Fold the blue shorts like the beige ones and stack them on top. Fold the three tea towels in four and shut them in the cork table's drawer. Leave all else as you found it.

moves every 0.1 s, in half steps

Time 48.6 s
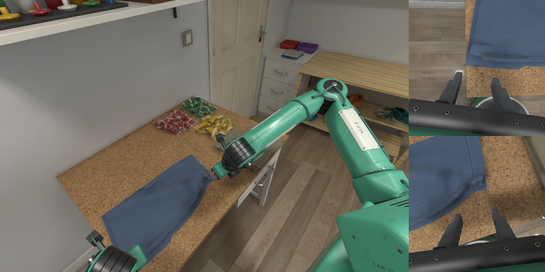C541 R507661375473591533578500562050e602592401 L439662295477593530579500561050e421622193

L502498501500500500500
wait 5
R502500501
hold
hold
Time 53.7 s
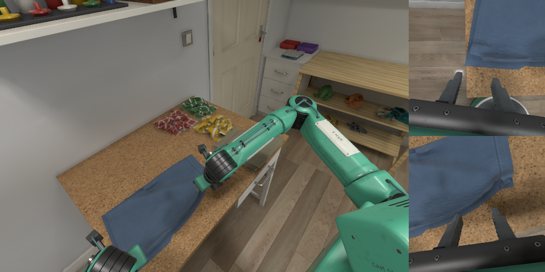C541 R491662363473590533577500563050e582607400 L439662295477593530579500561050e421622193

hold
hold
R499498496 L492498539497500497500
R496498493 L483498580495500495500
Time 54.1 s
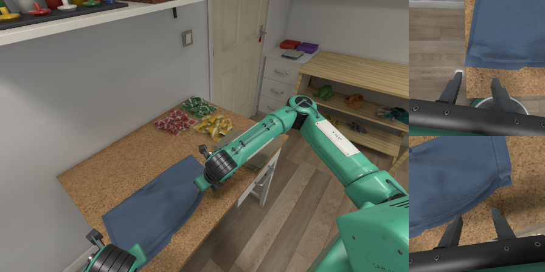C541 R492662362474591533578500562050e581607400 L439662298478593529579500561050e419622196

R491502494 L480500598493500494500
R490502491 L482498592493498496500
R489500487 L483498587493498496500e485494597
R488500484 L486498583493500496500e491488595
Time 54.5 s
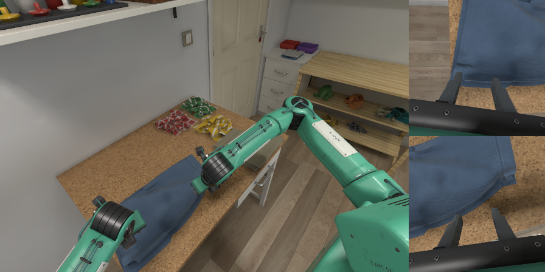C541 R490663361474591533578500562050e578607399 L434662316481595524579500562050e414621219

R486502484 L486498583495500495500
R486502484 L487498581495500495500
R484502483 L488498577493500494500
R482504483 L489500574493500496500
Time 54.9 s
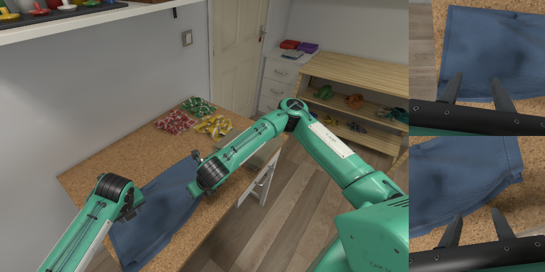C541 R485664357474591533578500562050e573608397 L430662336486597518579500562050e414620237

R480506480 L491500572495500497500
R480506480501498502500 L492500568495500497500
R478506480 L493500566495500495500
R478506480 L493500564493498494500
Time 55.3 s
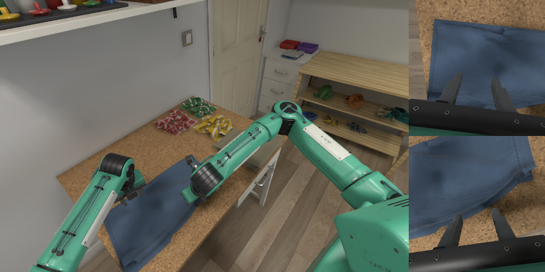C541 R481665353473590533578500563050e567609395 L427663351490599514579500562050e417620253

R479508478 L496500563493498496500e522494572
R478508480 L497500559495500497500e523494568
R477510477 L500500556495500495500e526496567
R475512477 L500504554495500495500
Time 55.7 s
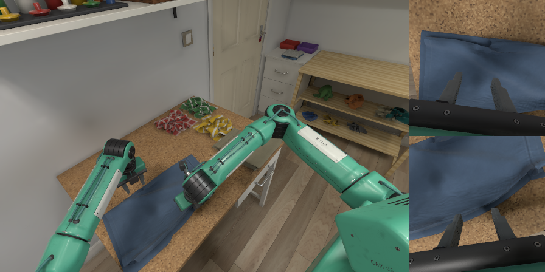C541 R476667349473590533578500563050e560610391 L426664363493599509578500562050e422619268

R473518476e470506482 L500514554495500497500
R472524474e464514478 L501528550495500497500
R470536471e464522478 L502546546495500497500
R466546470 L503562542495500497500
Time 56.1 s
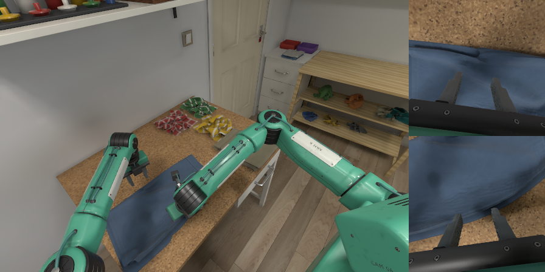C541 R469674343473590533578500563050e553613386 L425670375497600504578500563050e428621281

R463552469 L504572540495500495500
R465550468 L505570536495500495500
R480530480 L505544522
R496508493
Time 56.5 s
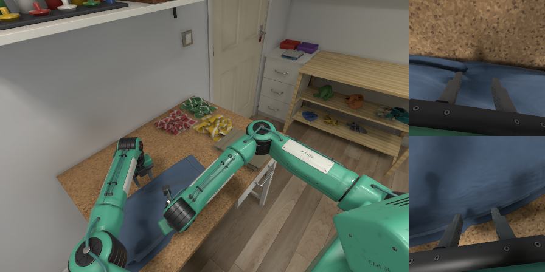C541 R462683337473590533578500563050e545619381 L425683383501600500578499562050e435628290

hold
hold
hold
hold
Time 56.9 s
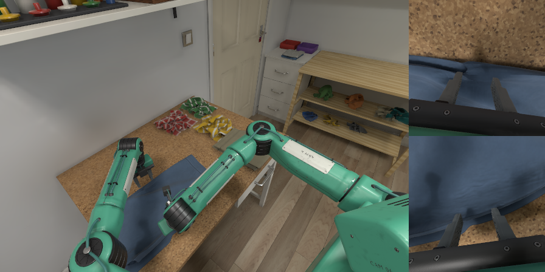C541 R462683337473590533578500563050e545619381 L426684383500600501578500562050e434628290

R502498501
R502498501 L502498499
hold
R502498501
L502498501
hold
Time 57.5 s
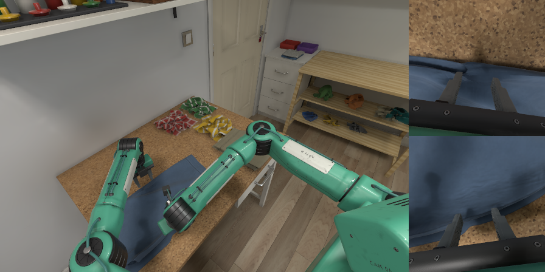C541 R461683337473590533578500563050e545619381 L425684383500600501578500562050e434628290

R501506498500496500500 L501508498
R500524494500490500500 L500524494
R500534492500486500500 L498532491
R500532492500484500500 L500528494
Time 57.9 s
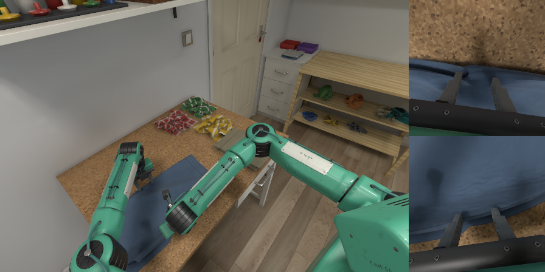C541 R461689336471590531573500569050e545622381 L425689382500600500578500563050e434631289

R501522496500488500500 L501520496
R502516499500494500500 L502516499
R502512501e500504500 L502512501
R500510500 L504510501
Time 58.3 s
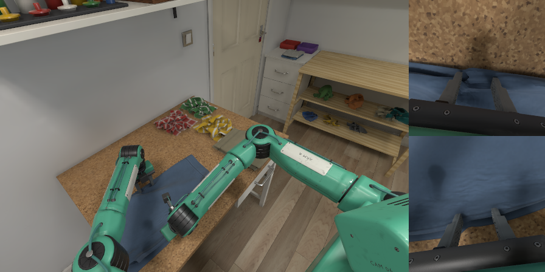C541 R461692336469590530570500572050e546624381 L425693382500600501578500562050e434633289

R500508500 L502508499
R499506502
R499508502 L501504498
hold
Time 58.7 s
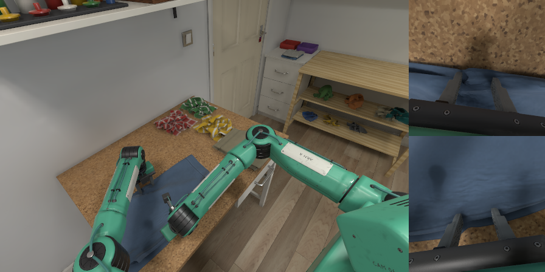C541 R461693336469590529570500572050e546624381 L425694382500600501578499562050e434634289

hold
L500500500
hold
R499506502501500498490 L500502500498500501490
hold
R499506502500500500490 L500504500500500500490
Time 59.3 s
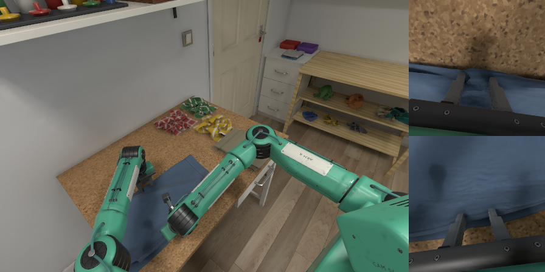C541 R460693336469591529569501572040e546624381 L425694382500600500578500562040e435634290

R501506502500502500490 L500502500500498500490
R501506502502502499490
L502500499
R503506503501500498492 L502500499500500500490
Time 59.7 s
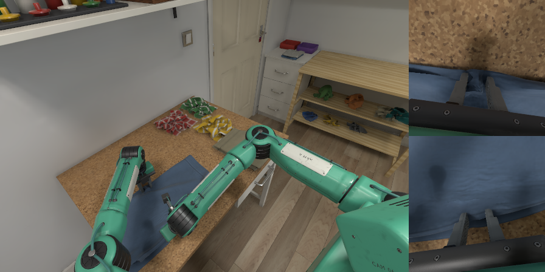C541 R460693336469590529570501572029e545624381 L425694382500600500578500563031e435634290

L502500499500500500490
R503506503501500498490 L502500499499500502493
R503506503502500499490
R503506503502502499503 L500500500
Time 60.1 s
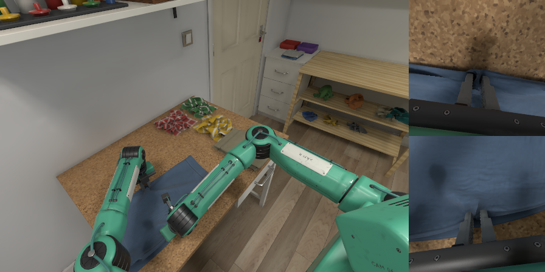C541 R460693336469590529569501572013e545624381 L425694382500600500578500563015e435634290

R503506503500502500494 L500500500500500500493e504496507
R503506503500500500494 L502500499500500500493
R503506503501500498492
R503506503501500498495 L501500498
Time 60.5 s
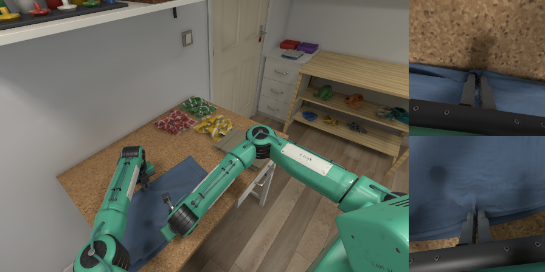C541 R460693336469590529569501572006e546625381 L425694382500600500578500563007e435633290

hold
hold
hold
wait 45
R503504503501500498520
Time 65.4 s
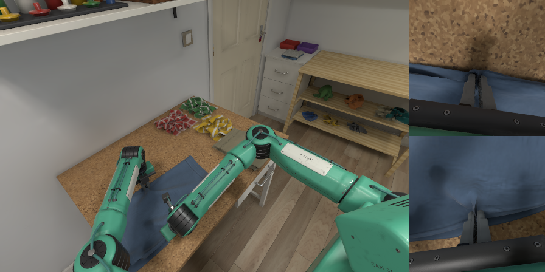C541 R460693336469590529569501572003e546625381 L425694382500600500578500563007e435633290

R503504503501500498540
R502502501500502500536
R501500498502500501500
R503496497510500509500
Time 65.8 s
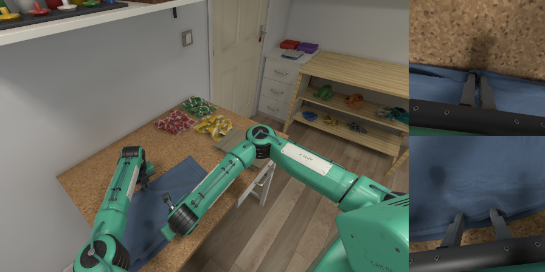C541 R460693336469590530570500572045e546624381 L425694382500600500578500563007e435633290

R505490497518500517500
R508486494521500522500e493486494
R511484490521500522500e493482494
R511484490521500522500e489486489
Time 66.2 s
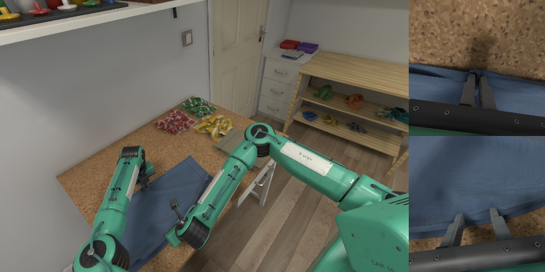C541 R462690335455578543570500572045e545621380 L425694382500600500578500563007e435633290

R508488494521500522500
R502494499513500514500
R499502502
R497510505
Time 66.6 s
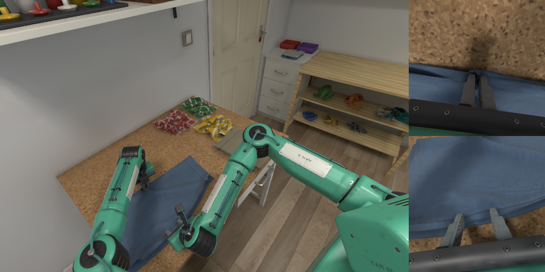C541 R462689335449570549570500572045e543621379 L425694382500600500578500563007e435633290

R497512505
hold
hold
R500500500
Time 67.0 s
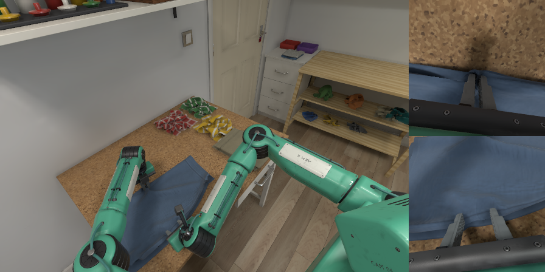C541 R461691335449571549570500572045e543622379 L425694382500600500578500563007e435633290

hold
R502498501
hold
hold
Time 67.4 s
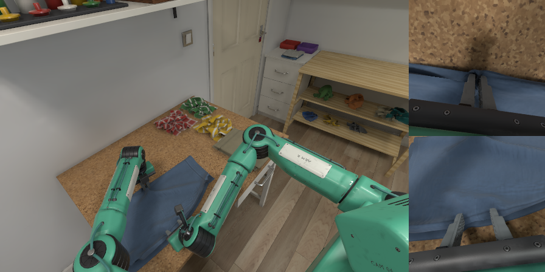C541 R461691336449571549570500572045e543622379 L425694382500600500578500563007e435633290

R502502499
R502506499
R502508501
R502506501
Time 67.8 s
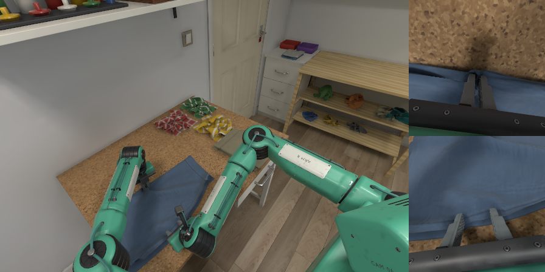C541 R461692336449570549570500572045e543623379 L425694382500600500578500563007e435633290

R504508499
R504510501
R504510501
hold
hold
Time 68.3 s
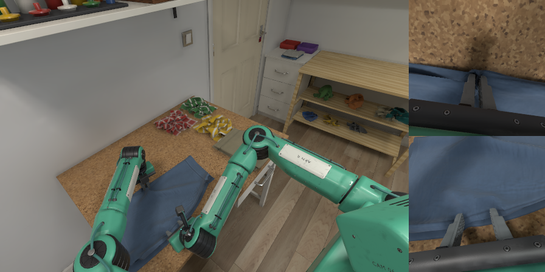C541 R461692336448570549570501572045e543623379 L425694382500600500578500563007e435633290

R505494497496500493500
R507480496491500487500e505482503
R507474496489500487500
R507476496487500486500
